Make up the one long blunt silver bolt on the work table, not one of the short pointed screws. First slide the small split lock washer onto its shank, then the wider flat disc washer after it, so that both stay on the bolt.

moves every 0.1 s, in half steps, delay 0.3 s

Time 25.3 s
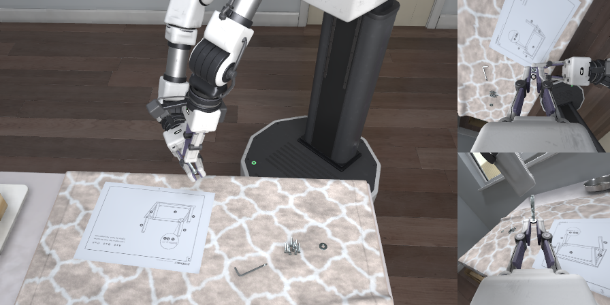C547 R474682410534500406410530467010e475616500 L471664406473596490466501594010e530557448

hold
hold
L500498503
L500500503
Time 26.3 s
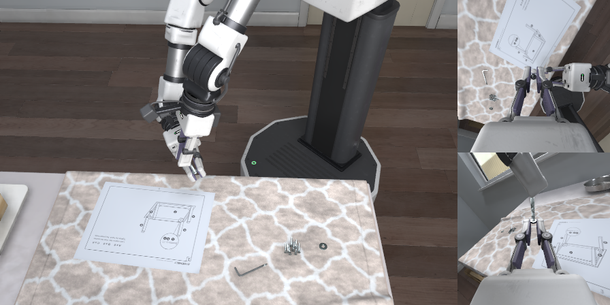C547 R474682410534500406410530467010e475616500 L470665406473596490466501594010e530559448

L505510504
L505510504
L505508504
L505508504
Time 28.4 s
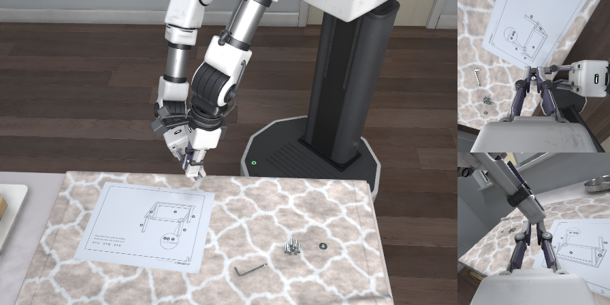C547 R474682410534500406410530467010e475616500 L473675407473596490466501594010e528563446

L504492505
L506480505499500502500
L514462505
L523444506499502504500
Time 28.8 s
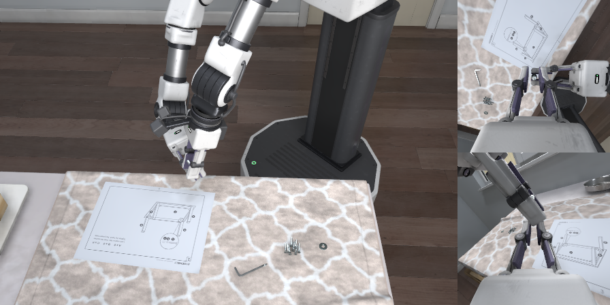C547 R474682410534500406410530467010e475616500 L473675407473596490466500594019e528563446

L542448501499506504500
L563472489500508507500
L578504475499510509504
L583530467497510510500
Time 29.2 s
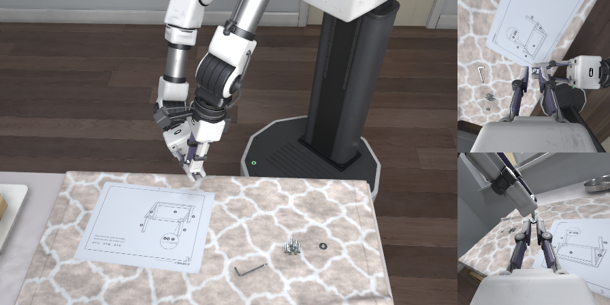C547 R474682410534500406410530467010e475616500 L475669407471595489466501594019e531557447

L586544466497510510500
L588548467497510510500
L587548469497510510500
L588548467496512509500
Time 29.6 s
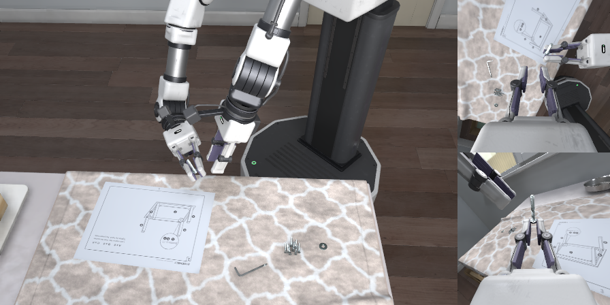C547 R474682410534500406410530467010e475616500 L491669402463593490473499596023e545552434

L599554463495514511500
L607560459495514514500
L609560455495512514500
L606558456496512512500
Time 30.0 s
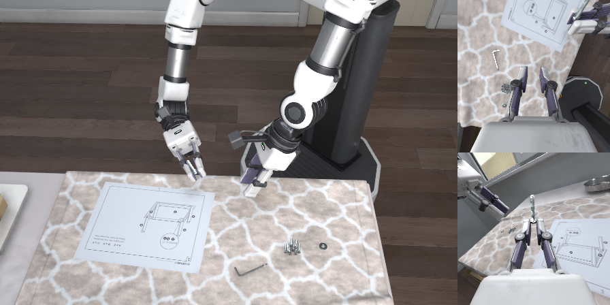C547 R474682410534500406410530467010e475616500 L506677395457590492479498598023e557557420

L594554462496510509500
L580550469498508506500
L563542474498504503500
L551536480499502502500
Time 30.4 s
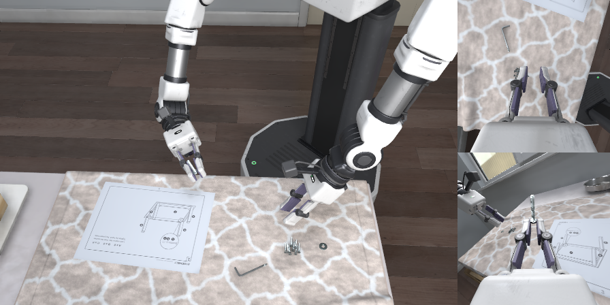C547 R475682410534500406410530467010e475616500 L530691384446584495489499599023e588574401

L537526487497502500500
L523516492
L511506498
hold
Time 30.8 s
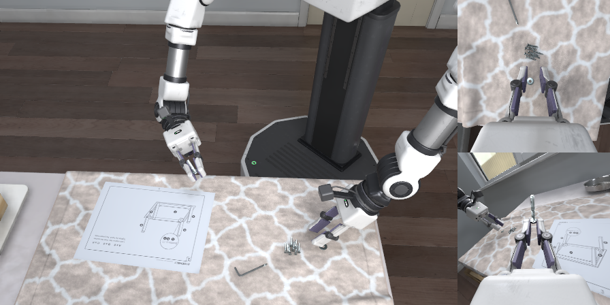C547 R474682410534500406410530467010e475616500 L543700379443582496492500600023e597582398

L500496503500500500500
hold
hold
hold
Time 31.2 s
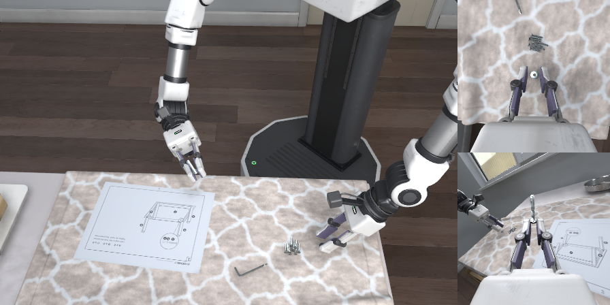C547 R474682410534500406410530467010e475616500 L545702378444583496493500600023e598583398

L499498504
hold
hold
hold
hold
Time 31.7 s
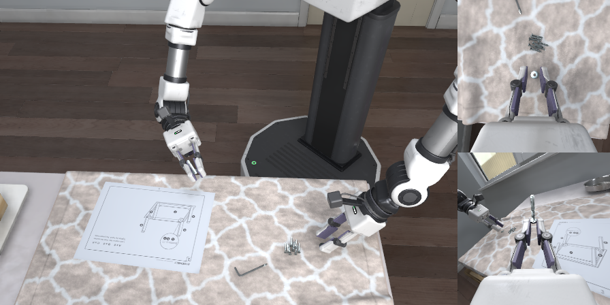C547 R474682410534500406410530467010e475616500 L545701378444582496493500600023e598583398

hold
hold
hold
L499498504
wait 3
L499500504
L498504506
L496508505
L498510506
L499510504
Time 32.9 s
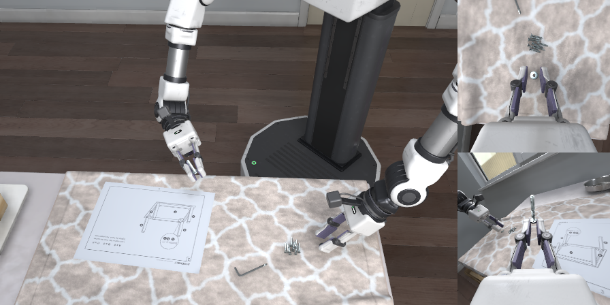C547 R474682410534500406410530467010e475616500 L545702378444582496493500600023e597583398

L499508504
L500508503
L502508504
L500508503
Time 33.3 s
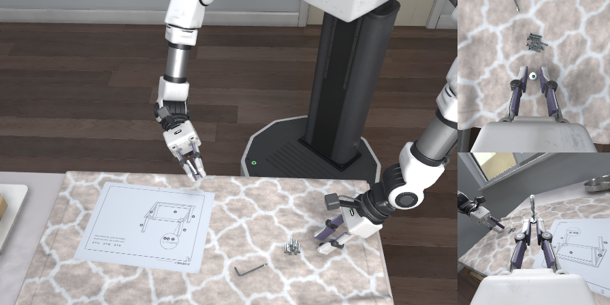C547 R474682410534500406410530467010e475616500 L544704378444582496493500600023e595585398

L500498503
hold
hold
hold
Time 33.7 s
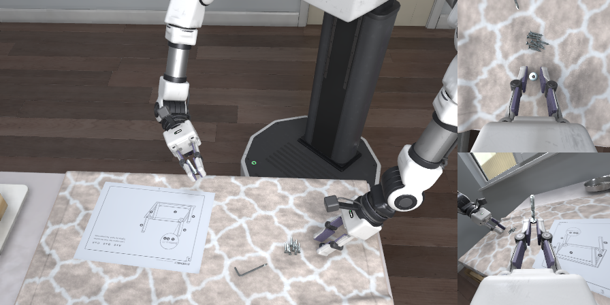C547 R474682410534500406410530467010e475616500 L544705379443582496493500600023e594586398

hold
hold
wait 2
L499500504500500500490
hold
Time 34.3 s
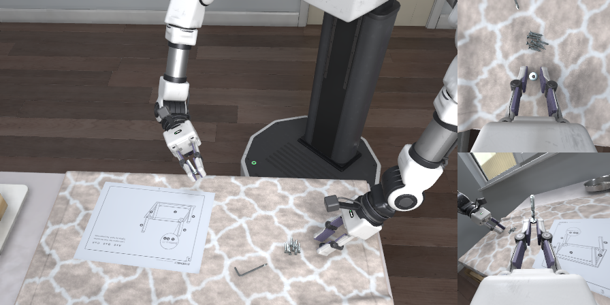C547 R474682410534500406410530467010e475616500 L544705379444582496493500600023e595586398

L500500503500500500493
hold
L500498503
L500488503
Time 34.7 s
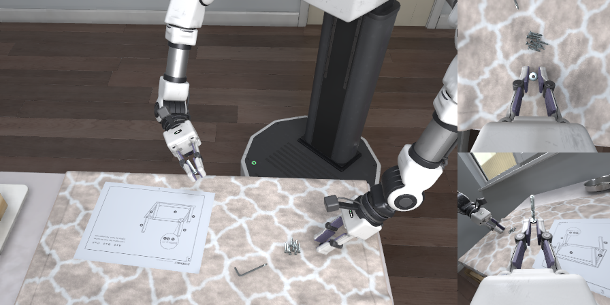C547 R474682410534500406410530467010e475616500 L544705379443582496493500600017e594586398

L500480503
L499482504
L501490506
hold
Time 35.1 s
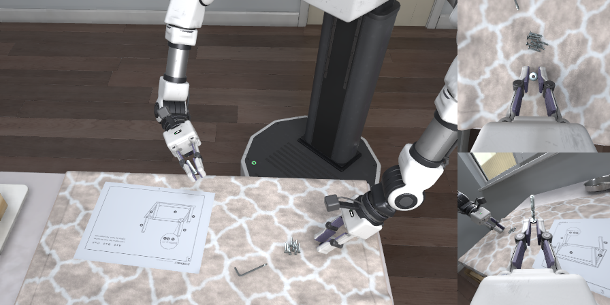C547 R474682410534500406410530467010e475616500 L544704378443582496493500600017e595585398

hold
hold
L493486507498498499500
L483470510500496497500
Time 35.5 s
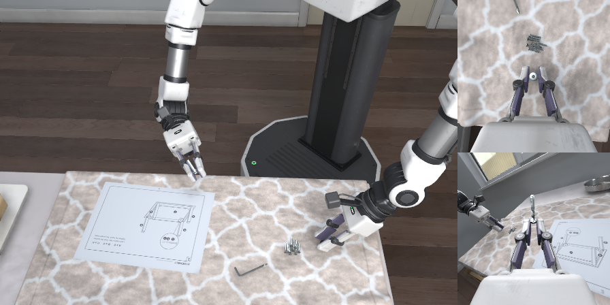C547 R474682410534500406410530467010e475616500 L544703379444582496493500600017e597584398

L467450518500494493500
L453434528503492490500
L434422536502490487500
L419416543502488487500
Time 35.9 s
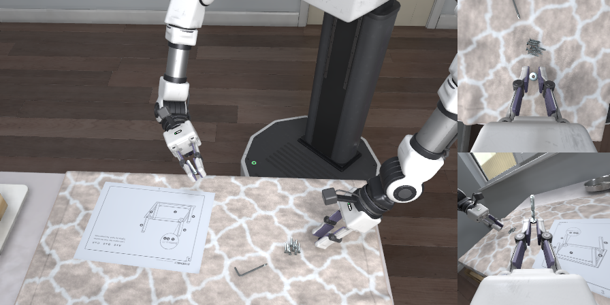C547 R474682410534500406410530467010e475616500 L541698380445584495490500600017e595579399

L408420549502486487500
L405428552502486487500
L416440548503490490500
L428448542503492490500
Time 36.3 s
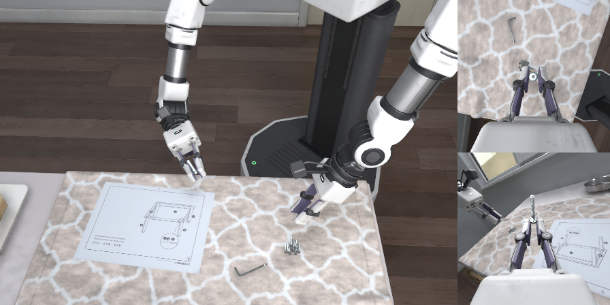C547 R474682410534500406410530467010e475616500 L528684385453588492483500599017e585566404

L433454538503492492500
L427452539504490491500
L425450542504488491500
L421448541503488490500
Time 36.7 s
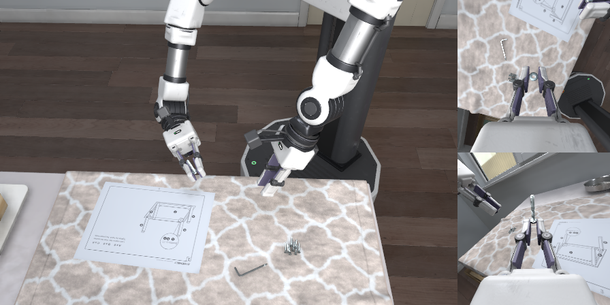C547 R474682410534500406410530467010e475616500 L509670395462592490475501597017e560551423

L417452543503490490500
L419466540503492492500
L427482536502494497500
L440498528
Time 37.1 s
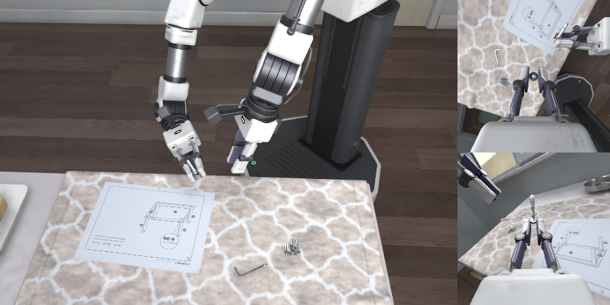C547 R474682410534500406410530467010e475616500 L493661403470595489468501595017e544546441

L456508520
L473512513502500501500
L487510508
L496504505
